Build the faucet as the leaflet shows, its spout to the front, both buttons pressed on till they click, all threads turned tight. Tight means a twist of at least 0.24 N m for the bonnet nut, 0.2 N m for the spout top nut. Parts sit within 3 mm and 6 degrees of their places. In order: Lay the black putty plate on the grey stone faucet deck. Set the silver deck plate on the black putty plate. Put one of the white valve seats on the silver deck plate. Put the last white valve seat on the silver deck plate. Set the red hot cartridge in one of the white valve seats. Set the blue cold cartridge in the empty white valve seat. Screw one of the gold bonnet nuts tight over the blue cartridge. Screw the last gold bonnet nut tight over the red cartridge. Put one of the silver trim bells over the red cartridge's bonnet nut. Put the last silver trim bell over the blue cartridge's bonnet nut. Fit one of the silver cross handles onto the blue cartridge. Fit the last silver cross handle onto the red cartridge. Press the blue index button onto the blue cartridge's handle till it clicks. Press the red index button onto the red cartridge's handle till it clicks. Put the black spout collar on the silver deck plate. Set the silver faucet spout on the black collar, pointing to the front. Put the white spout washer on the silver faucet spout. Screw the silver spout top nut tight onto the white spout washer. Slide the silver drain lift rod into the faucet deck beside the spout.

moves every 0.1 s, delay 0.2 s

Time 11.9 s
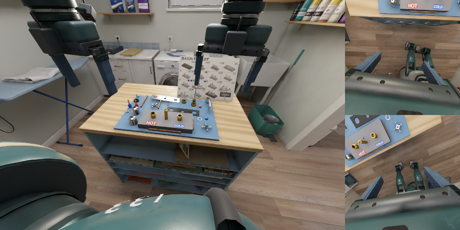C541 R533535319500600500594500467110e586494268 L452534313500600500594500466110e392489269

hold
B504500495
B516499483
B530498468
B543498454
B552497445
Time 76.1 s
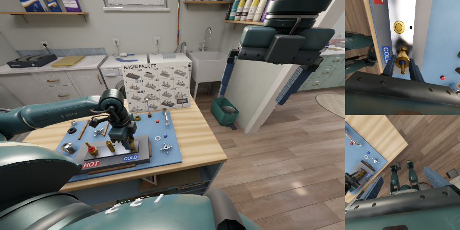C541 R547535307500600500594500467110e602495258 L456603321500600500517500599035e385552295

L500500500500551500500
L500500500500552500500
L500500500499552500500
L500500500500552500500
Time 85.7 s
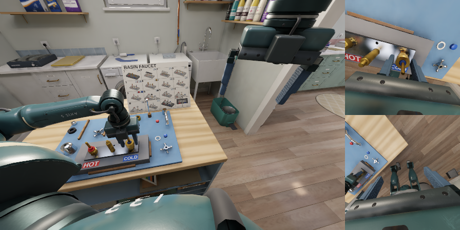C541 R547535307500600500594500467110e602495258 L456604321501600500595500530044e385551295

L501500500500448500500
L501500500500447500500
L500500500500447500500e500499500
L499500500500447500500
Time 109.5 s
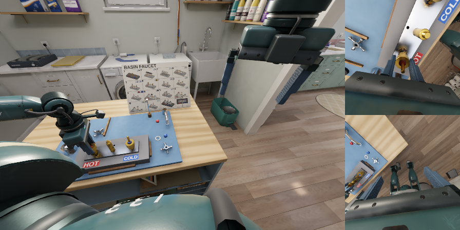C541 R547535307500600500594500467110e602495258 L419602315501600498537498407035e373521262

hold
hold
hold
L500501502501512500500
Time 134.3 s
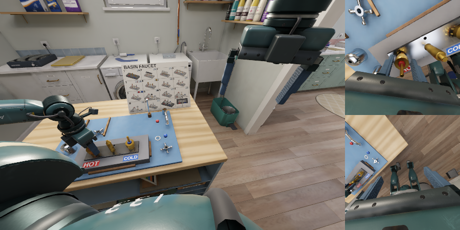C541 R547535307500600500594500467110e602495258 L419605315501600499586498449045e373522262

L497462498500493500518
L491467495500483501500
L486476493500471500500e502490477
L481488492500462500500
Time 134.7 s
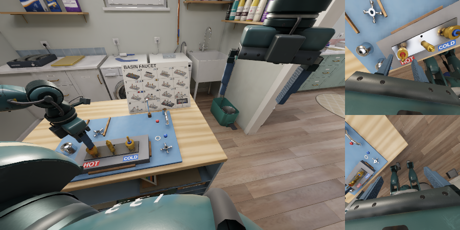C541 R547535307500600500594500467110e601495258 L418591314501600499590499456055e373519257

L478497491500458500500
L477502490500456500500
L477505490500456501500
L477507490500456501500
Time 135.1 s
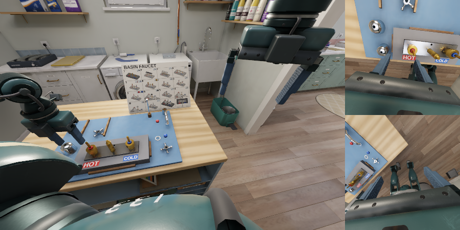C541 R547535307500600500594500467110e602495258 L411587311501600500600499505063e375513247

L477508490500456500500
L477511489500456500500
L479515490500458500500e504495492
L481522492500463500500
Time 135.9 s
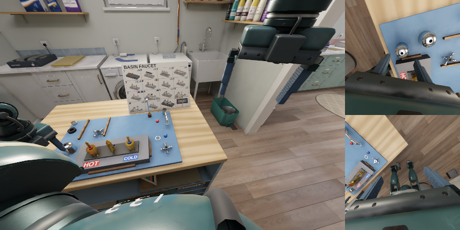C541 R547535307500600500594500467110e602495258 L392600302501600500525500597063e379506239

L500503500
L500500500
hold
hold
L500506500
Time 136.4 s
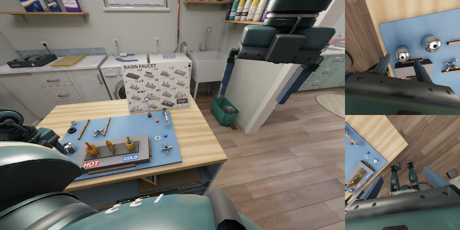C541 R547535307500600500594500467110e602495258 L391604302501600500522499598063e378507241

L500513500
L500519500
L500522500
L500520500
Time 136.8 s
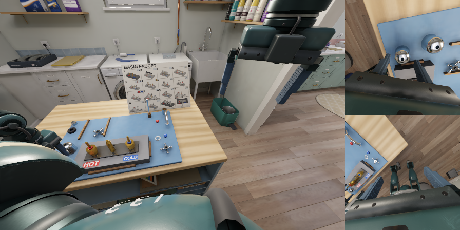C541 R547535307500600500594500467110e601495258 L391608302501600500522499597063e378508243

L500515500
L500508500
hold
L500500500
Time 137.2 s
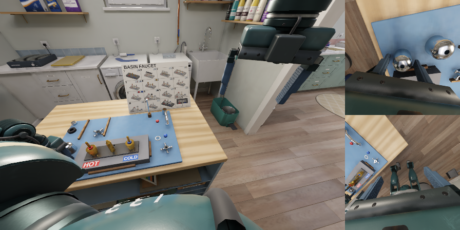C541 R547535307500600500594500467110e602495258 L391616302501600500522500597063e376511248

L500500500500500500478
hold
hold
hold
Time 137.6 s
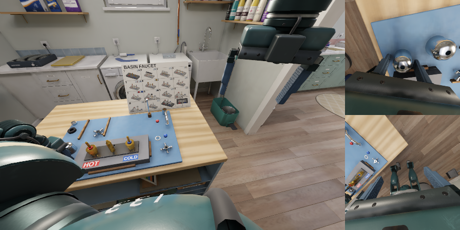C541 R547535307500600500594500467110e602495258 L391616302501600500522499598056e376511248

hold
hold
L500500500500500500493
L500500500500500500504
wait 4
L500494500
L500486500
L501473500e504493484
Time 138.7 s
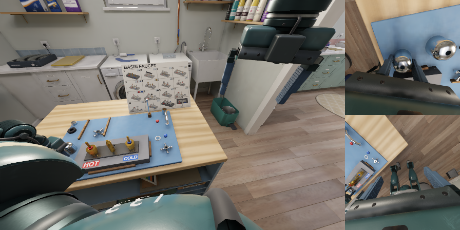C541 R547535307500600500594500467110e602495258 L391616302501600500522499598047e376511248

L501462501
L506455503500502500500
L514451506499505500500
L525457511499510500500
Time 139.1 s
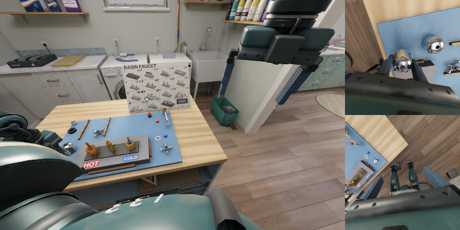C541 R547536307500600500594500467110e602495258 L392605303501600501522499597047e378508242

L536468516500515499500
L543478520500518500500
L544486520500518500500
L536494516500514499500
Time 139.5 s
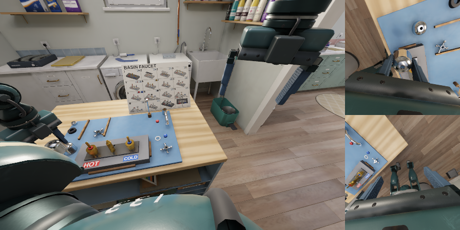C541 R547536307500600500594500467110e602495258 L402587307500600500536500593047e379505240

L525501512500510499500
L514507507500506500500
L505510502
L501507500
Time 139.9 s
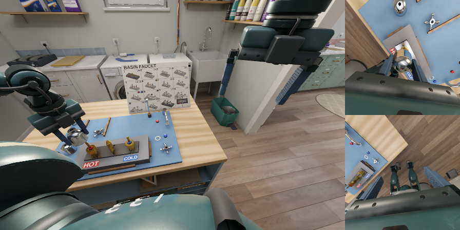C541 R547536307500600500594500467110e602495258 L418583314500600500556500583047e376511254

hold
hold
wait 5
L499500501
hold
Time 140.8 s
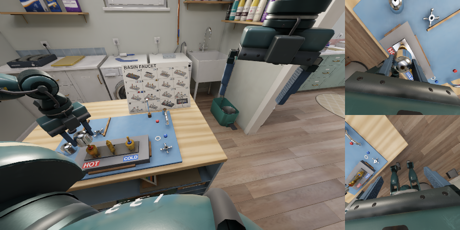C541 R547536307500600500594500467110e602495258 L419586314500600500557500582047e376512256

L500500500
hold
hold
L500505500
L500512500501500500500
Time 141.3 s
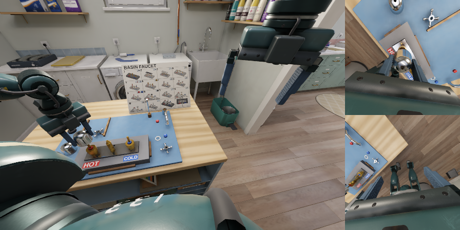C541 R547536307500600500594500467110e602495258 L419586315500600500557500582047e376512256

L500522500
L500528500
L500525500
L500519500
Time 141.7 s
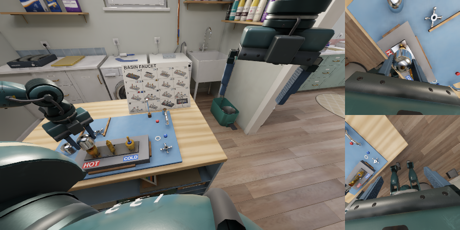C541 R547536307500600500594500467110e602495258 L419594315500600500557499582047e375513258

L500516499
L500515500
L500514500
L500511500
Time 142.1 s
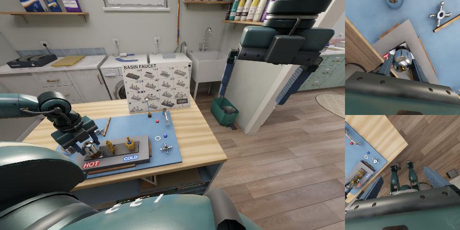C541 R547536307500600500594500467110e602495258 L419602315501600500557499582047e375515262

L500505500
L500501500
hold
hold
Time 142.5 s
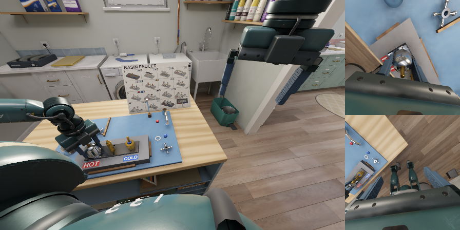C541 R547536307500600500594500467110e602495258 L419606315500600501557499582047e375517264

L500501500500500500512
hold
hold
hold
hold
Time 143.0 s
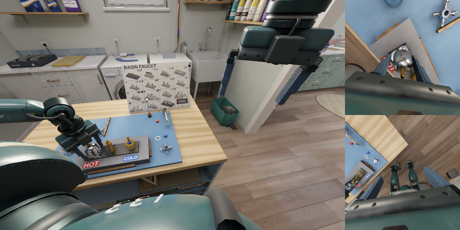C541 R547536307500600500594500467110e602495258 L419606315500600501557499582059e375517264

hold
L500493500
L500485500
L500475500e500495488
L498469501500500500504
L488476503
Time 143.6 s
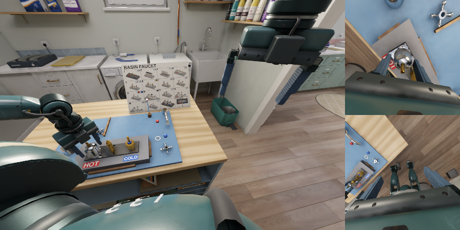C541 R547536307500600500594500467110e602495258 L419602315500600500557499582059e375515262

L477487505
L464500508
L453509511
L449512512
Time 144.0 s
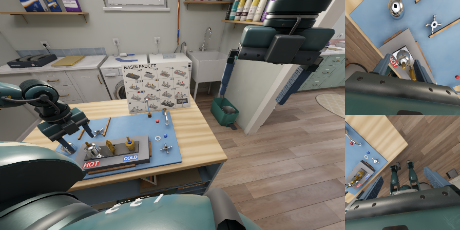C541 R547535307500600500594500467110e601495258 L412593316500600501557499582063e375512256

L449513512
L456514510499500500500
L466514507
L481514504
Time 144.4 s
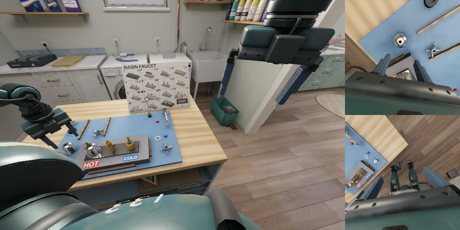C541 R547535307500600500594500467110e602495258 L390598322501600500557499582063e376512254

L493513502
L499508501
hold
hold
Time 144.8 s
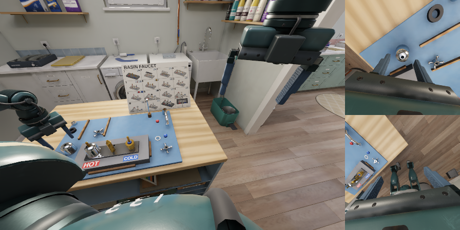C541 R547535307500600500594500467110e602495258 L383604324501600500557500582063e375514257

hold
hold
L500506500
L500513499
L500520499
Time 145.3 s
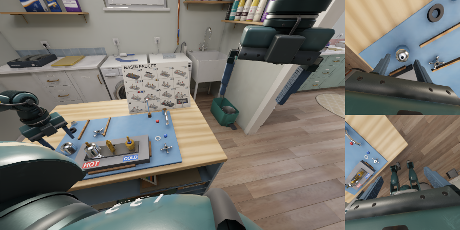C541 R547535307500600500594500467110e602495258 L383605324501600500557500582063e375515258

L500522500
L500520500
L500515500
L500509500
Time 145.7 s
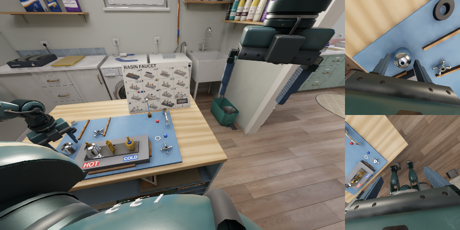C541 R547535307500600500594500467110e602495258 L383613323501600500557500582063e374517261

hold
hold
L500499500501500500478
hold
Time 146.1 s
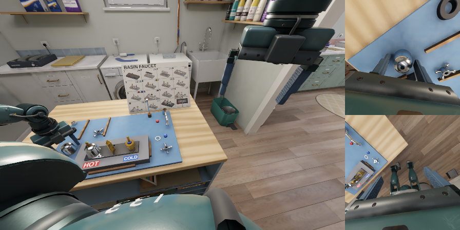C541 R547535307500600500594500467110e602495258 L383616323501600500557500582063e374519262

hold
hold
hold
hold
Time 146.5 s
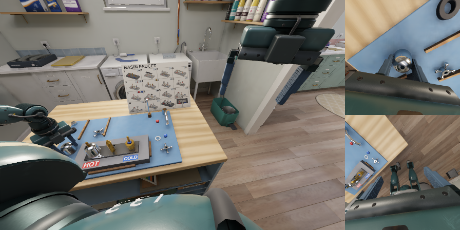C541 R547535307500600500594500467110e602495258 L383616323501600501557499582047e374518262

L500500500499500500493
L500500500499500500504
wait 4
L500494500
L500485500
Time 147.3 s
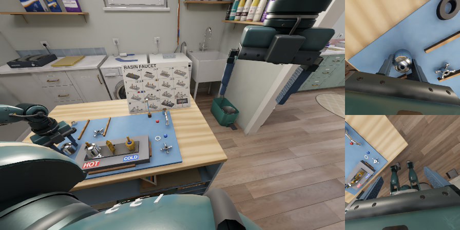C541 R547535307500600500594500467110e602495258 L383616323501600500557500582047e374518262

L500470500e501492486
L501457500e502489482
L506449500e503487482
L513448500
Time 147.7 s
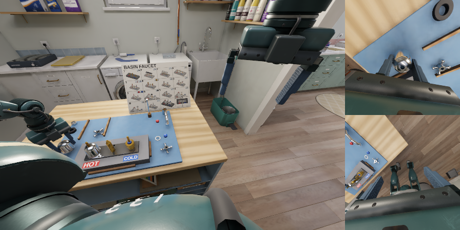C541 R547535307500600500594500467110e602495258 L383609323501600500557500582047e374516259

L528457500500500500500
L542470499
L552484499
L557495500
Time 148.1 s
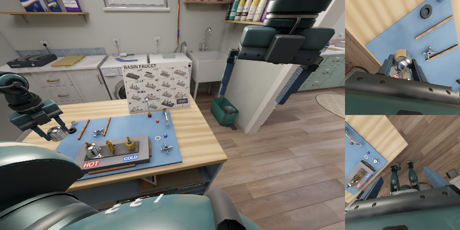C541 R547535307500600500594500467110e602495258 L389588323500600500557500582047e376511253

L559500499
L559501499
L559501499
L559501499
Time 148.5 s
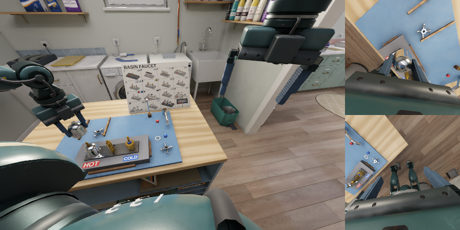C541 R547535307500600500594500467110e602495258 L414584322500600500557500582047e375513260

L551500499
L546500499e517579552
L541500499e526561547
L538500499e528536540
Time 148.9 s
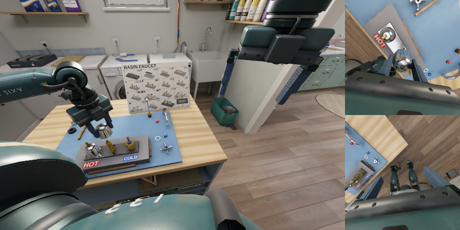C541 R547535307500600500594500467110e601495258 L438584321500600500558500582047e376535280

L531501499e522517529
L518505499e512506515
L507507500e503500504
hold
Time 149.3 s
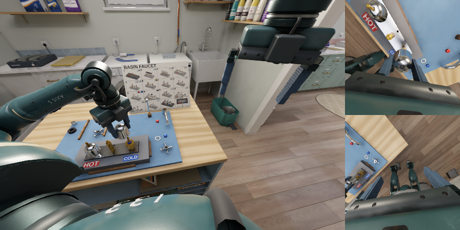C541 R547535307500600500594500467110e601495258 L454584321500600500557500582047e387554297

hold
hold
hold
hold
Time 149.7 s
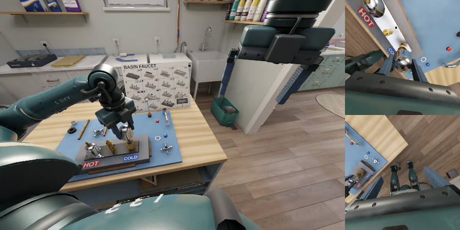C541 R547535307500600500594500467110e601495258 L456586321500600500557500582047e388554299

L500506500
L500513500
L500522500
L499527500
L500524500
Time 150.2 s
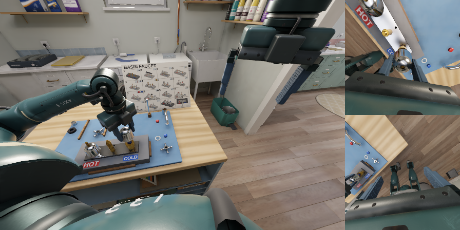C541 R547535307500600500594500467110e602495258 L456590321500600500557500582047e388554298

L500518500
L500516500
L500516500
L500514500
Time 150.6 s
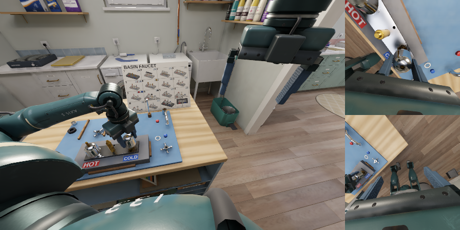C541 R547535307500600500594500467110e602495258 L456600321501600500557500582047e386556295

L500510500
L500506499
hold
hold
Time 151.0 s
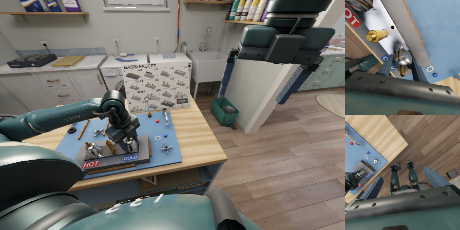C541 R547535307500600500594500467110e602495258 L456605321501600500557500582047e386557294

L500500500500500500512
hold
hold
hold
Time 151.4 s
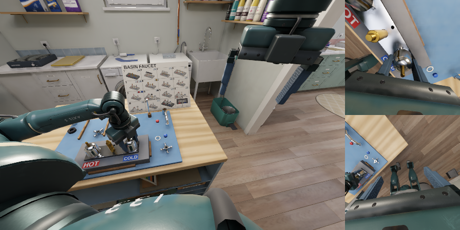C541 R547535307500600500594500467110e602495258 L456605321501600500557499582053e386557294

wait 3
Le499490502
Le499485503
Le498486502
Le499488502
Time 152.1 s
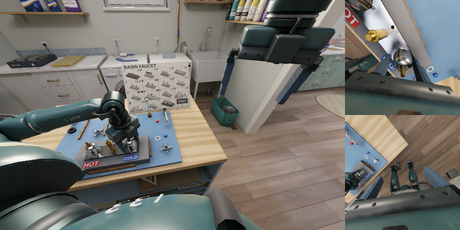C541 R547535307500600500594500467110e602495258 L456605321501600500557500582059e386555295

Le500489502
Le500489502
Le500488502
Le500488502
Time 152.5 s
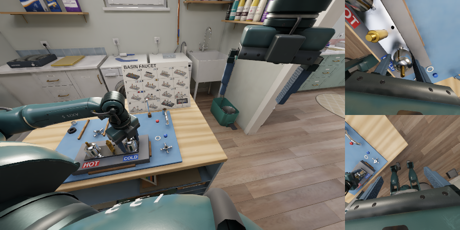C541 R547535307500600500594500467110e602495258 L456605321501600500557500582059e385550296

Le501490502
Le501491502
Le501490502
Le501491502
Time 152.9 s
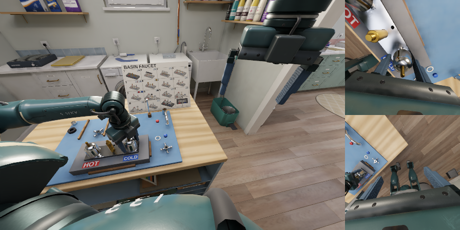C541 R547535307500600500594500467110e602495258 L456605321501600500557500582059e385545296

hold
hold
L500499500
L500493500
